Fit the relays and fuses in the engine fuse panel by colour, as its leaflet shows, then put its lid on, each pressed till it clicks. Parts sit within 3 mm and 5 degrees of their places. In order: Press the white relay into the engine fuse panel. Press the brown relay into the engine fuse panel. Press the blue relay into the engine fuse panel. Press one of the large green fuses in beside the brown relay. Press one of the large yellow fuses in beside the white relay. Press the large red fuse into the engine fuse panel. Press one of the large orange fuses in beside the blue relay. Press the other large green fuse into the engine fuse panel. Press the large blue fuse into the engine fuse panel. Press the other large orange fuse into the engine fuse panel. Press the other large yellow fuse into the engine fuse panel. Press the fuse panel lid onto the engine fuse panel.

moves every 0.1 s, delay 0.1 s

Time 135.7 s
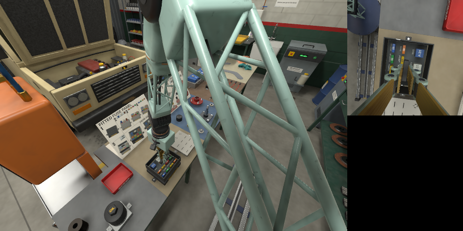C543 R484688362500600500419500559013e502495319

R500504500
R500504500
R500504500
hold
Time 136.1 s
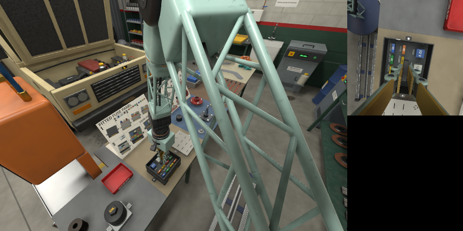C543 R484690362500600500419500559013e501496320

hold
hold
R500503500
R500507500
R500509500
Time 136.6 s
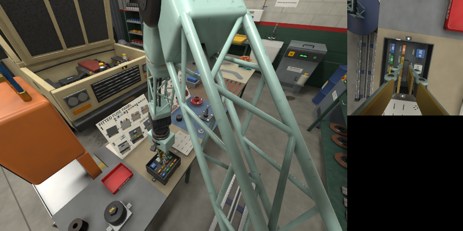C543 R484691362500600500419500559013e501497321

R500508500
R500508500
R500510500
hold
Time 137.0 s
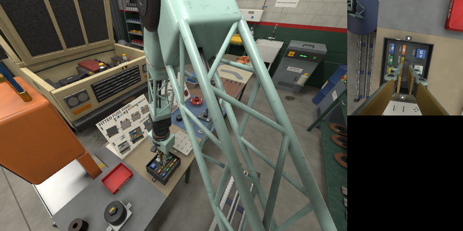C543 R484693362500600500419500559013e500499323

hold
R500507500
R500503500
R500500500
R500498500
R500497500
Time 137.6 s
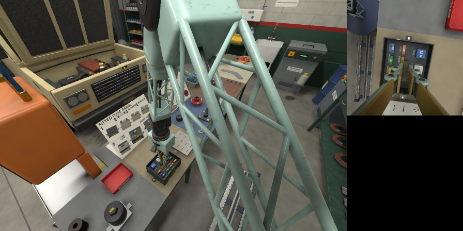C543 R484693362500600500419500559013e501498322

hold
hold
R500497500500500500515
hold
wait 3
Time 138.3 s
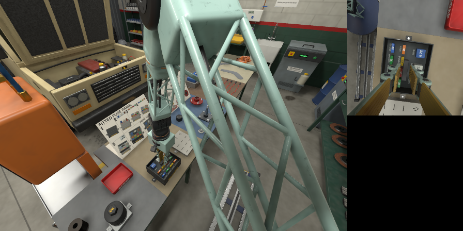C543 R484692362500600500419500559028e501498322

hold
hold
hold
R500494500
R500486500
